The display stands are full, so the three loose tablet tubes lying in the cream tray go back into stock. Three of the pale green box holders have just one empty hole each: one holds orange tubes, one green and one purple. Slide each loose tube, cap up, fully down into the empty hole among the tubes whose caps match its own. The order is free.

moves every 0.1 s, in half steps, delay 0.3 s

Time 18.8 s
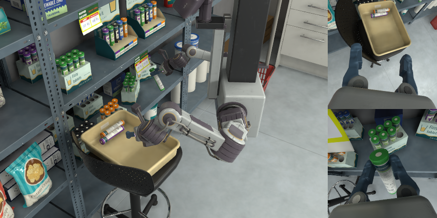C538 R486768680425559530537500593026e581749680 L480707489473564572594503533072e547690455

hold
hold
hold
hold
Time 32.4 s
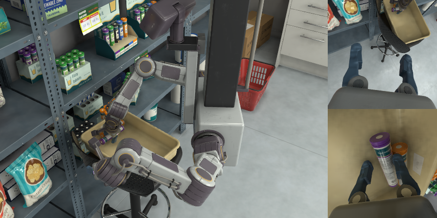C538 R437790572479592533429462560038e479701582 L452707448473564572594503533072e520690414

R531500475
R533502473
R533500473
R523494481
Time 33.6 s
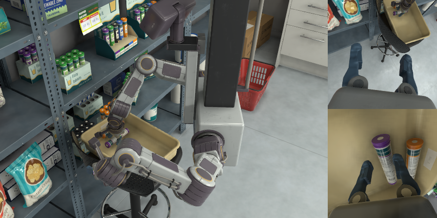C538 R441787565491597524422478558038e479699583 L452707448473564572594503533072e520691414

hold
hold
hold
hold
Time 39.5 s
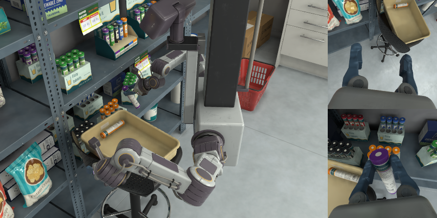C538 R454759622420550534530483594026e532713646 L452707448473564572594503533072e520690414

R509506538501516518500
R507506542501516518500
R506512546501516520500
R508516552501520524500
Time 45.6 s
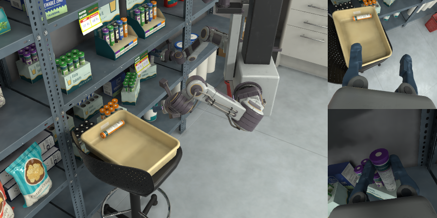C538 R482778755411505546546501589026e563729715 L501707523473564572594503533072e568691489

R492516504496500490500
R486528508493500484500
R488536508494500486500
R494532504
R498524500
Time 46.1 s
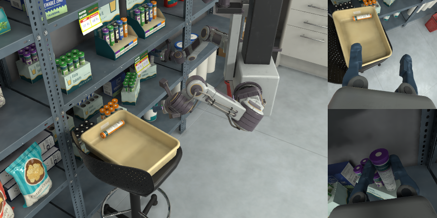C538 R481780755412508546546501589026e563728715 L501707523473564572594503533072e568691489

R500516500500500498500
hold
hold
hold
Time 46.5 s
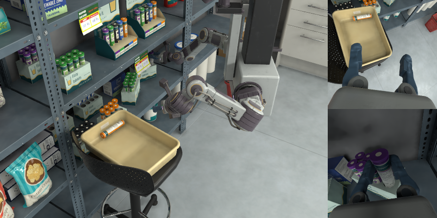C538 R480785756412513546546501589026e561730713 L501707523473564572594503533072e568691489

hold
R500500500500500500512
hold
hold
hold
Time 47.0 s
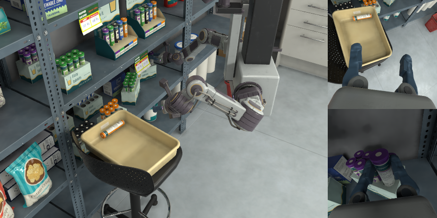C538 R480786756412514546546501589026e561731713 L501707523473564572594503533072e568691489

hold
hold
hold
hold
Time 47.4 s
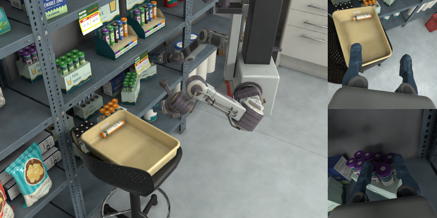C538 R480786756412514546546501589038e561731713 L501707523473564572594503533072e568691489

R522498487
R545498472502500498500
R564498454508494492500
R568498438514488486500
R567496424521482477500
R565494416525480473500
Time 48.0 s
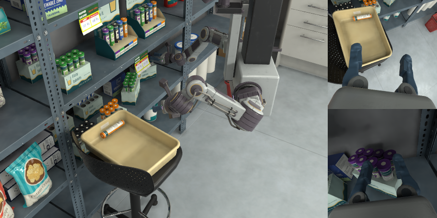C538 R486785752412515545546498589038e565728716 L501707523473564572594503533072e568691489

R561494414527480471500
R557498412525478473500
R545498406525478473500e642548505
R535494397525476473500e628556494
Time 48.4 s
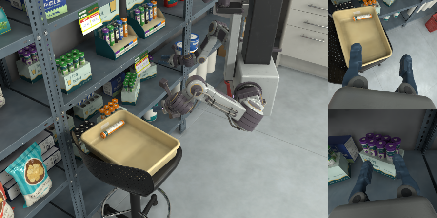C538 R496784740411521540537482591038e574723719 L501707523473564572594503533072e568691489

R520484391527474471500e584532491
R504478390529474469500e534508495
R486476386529474469500
R474478381529476469500
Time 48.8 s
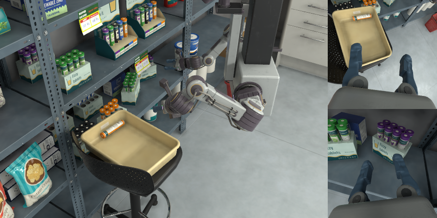C538 R504784721411533532518461590038e599730720 L501707523473564572594503533072e568691489

R468478377527476469500
R466480375527476469500e386444500
R468480385525478471500
R473482397523480473500
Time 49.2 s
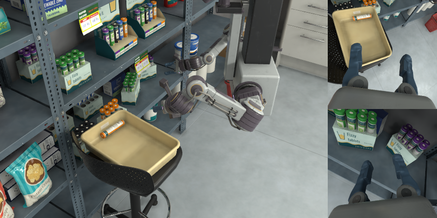C538 R502780704414542527500446584038e595728721 L501707523473564572594503533072e568690489

R475482409521482475500
R473480409523482475500e316410398
R469476401527484473500e315416358
R464472391529484471500e340420335
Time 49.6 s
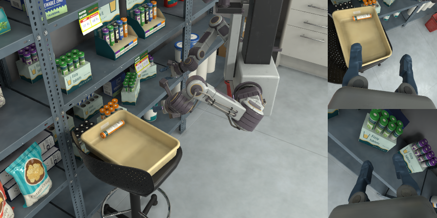C538 R496777682419554522476436573038e568713717 L501707523473564572594503533072e568690489

R464474383529484469500e382420324
R466474381531482469500e420422323
R468476379531480469500e452426332
R468474379529480469500e475446349
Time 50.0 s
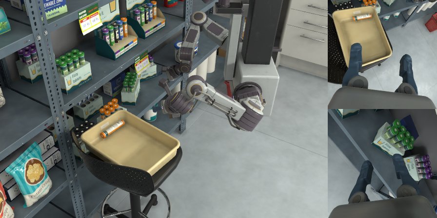C538 R491773666425562521460431560038e545703700 L500707523473565572594503533072e568691489

R470476381527480469500
R479482411519484475500
R490490450
R497496484504496496500
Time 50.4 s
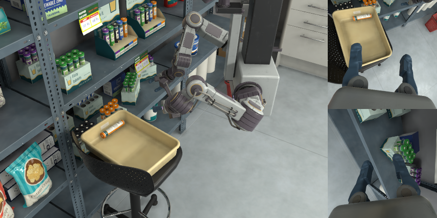C538 R484769643435572526439431539038e534689665 L501707523473565572594503533072e568691489

hold
hold
hold
B502504499
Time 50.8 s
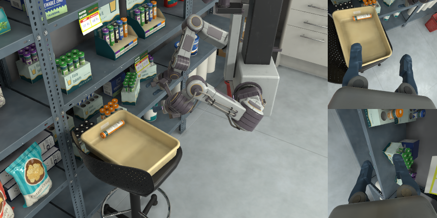C538 R483767637439574527434433533038e534689659 L501707523473564572594503533072e568691489

B505511496
B509519493
R496500494 B512528490
B516536488
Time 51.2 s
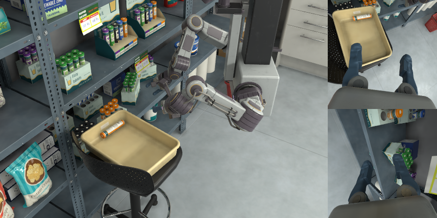C538 R483767636439574527434433534038e533689658 L500707522474564572595503532072e567691487

B520544485
B523550483
B525555481
B527558480
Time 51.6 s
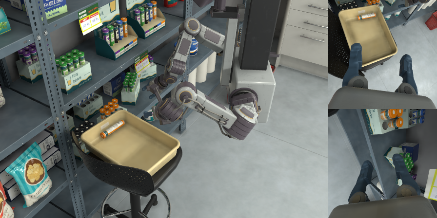C538 R477767626440574529435433536038e528689646 L490707511476564573596503529072e555691474

B528561479
B529563478
B529563477
B529562478
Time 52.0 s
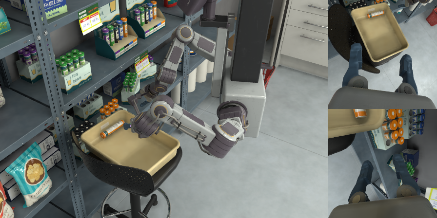C538 R467767611441574532437433539038e520689631 L474707496480564574597503524072e541691459

B528560479
B527557480
B524552482
B521547484
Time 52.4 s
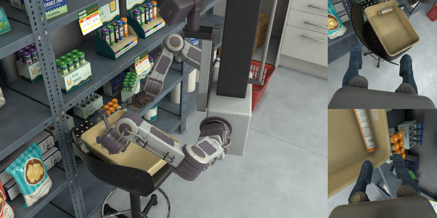C538 R454767593443574536440433543038e509689610 L453707478485564575598503517072e517691436

B518540486
B515533488
B511525491
B507516495
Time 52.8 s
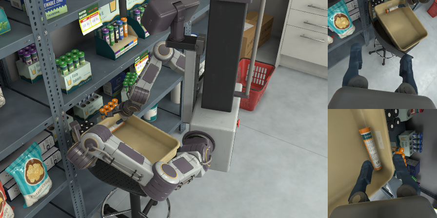C538 R441767578446574539442433547038e495689589 L434707463489564576599503512072e493691416

B503507498
hold
hold
hold
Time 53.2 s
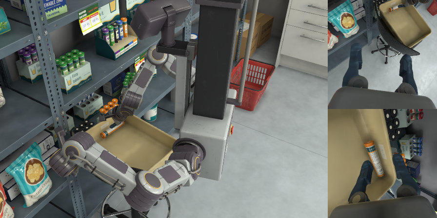C538 R436767573446574540443433548038e492689584 L427707458491564576599503510072e486691411

hold
R498520508496504486500
R497540518491506474500
R497554526487510464500
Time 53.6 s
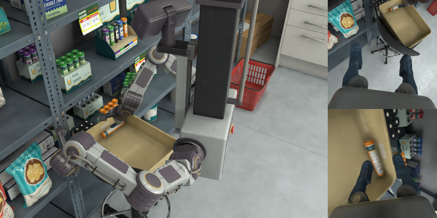C538 R437767574446574540443433548038e491689584 L428707459491564576599503510072e486691411

R495556526487510462500
R497556526485510460500
R497552522487508464500
R499536516489506474500
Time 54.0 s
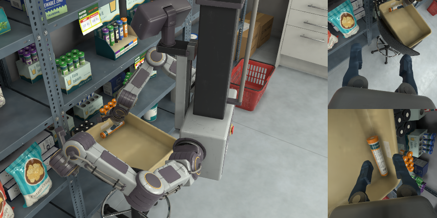C538 R436774577460583538436445553038e490692585 L428707459491564576599503510072e486691410

hold
hold
hold
hold
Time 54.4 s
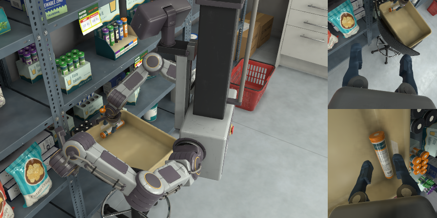C538 R436782580479592533430462560038e487699586 L428707459491564576599503510072e486691410

R500516508502500500500
R500532512
R500540512
R500534508
R500524504
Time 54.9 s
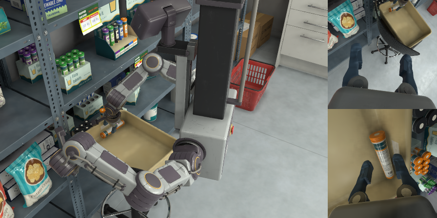C538 R436784581480592533429463560038e487700586 L428707459491564576599503510072e486691410

R500518502
R502510500
R504504496
R510502492
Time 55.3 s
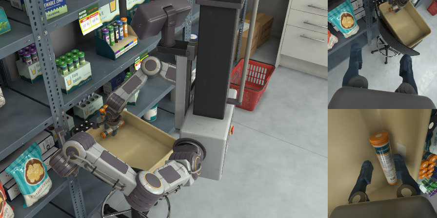C538 R436789582480592534429463560038e486704586 L428707459491564576599503510072e486691410

R518500485
R525500477
R533498473
R535498471
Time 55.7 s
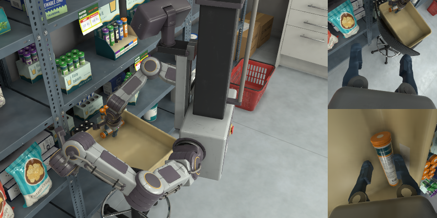C538 R437790582480592534430462560038e486703586 L428707459491564576599503510072e486691410

R535498471
R525494479500500500500
R512490488498498498500
R494488498492494488500
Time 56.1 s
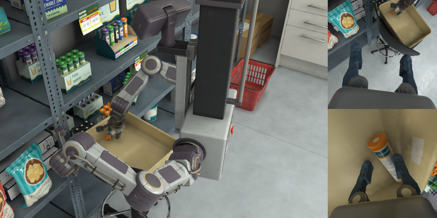C538 R442789577479592534430462560038e486702586 L428707459491564576599503510072e486691410

R482490505483490477500
R476492507477488469500
R476494507475486467500
R476492507475484467500
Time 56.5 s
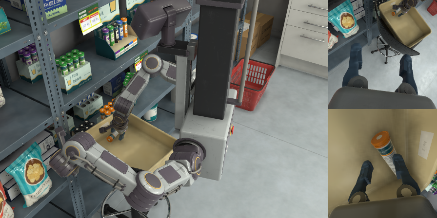C538 R444788575482593531427466559038e487701586 L428707459491564576599503510072e486691410

R476492505475486469500
R482494503483490479500
hold
R498500500498498496500
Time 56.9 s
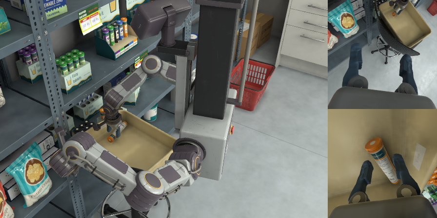C538 R440787576500599516418490556038e485703584 L428707459491564576599503510072e486691410

hold
hold
hold
R508504496500488500500
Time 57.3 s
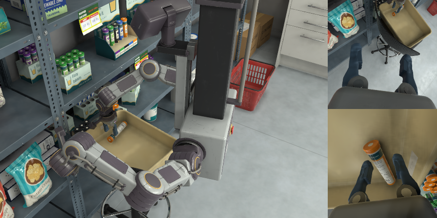C538 R438786577506599511416500554038e485704582 L428707459491564576599503510072e486691410

R516508493500480500500
R514520494500480500500
R508530498
R502530500
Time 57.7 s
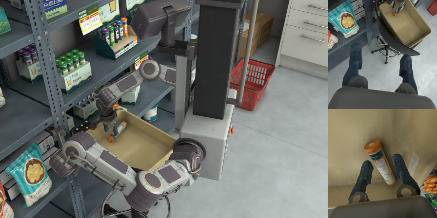C538 R439787576506599511413500549038e485704583 L428707459491564576599503510072e486691410

R500520500
R500510500
R500506500
hold
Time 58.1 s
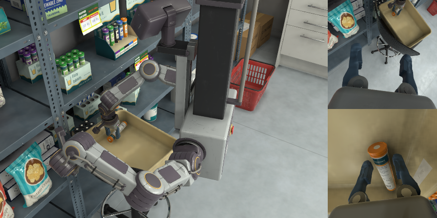C538 R440791576506599511410500544038e484706583 L428707459491564576599503510072e486691410

hold
hold
R500500500500500500462
hold
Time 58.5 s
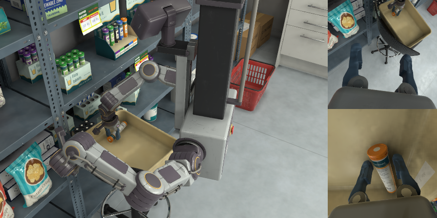C538 R440792576506599511410500544038e484706583 L428707459491564576599503510072e486691410

hold
hold
hold
hold
hold
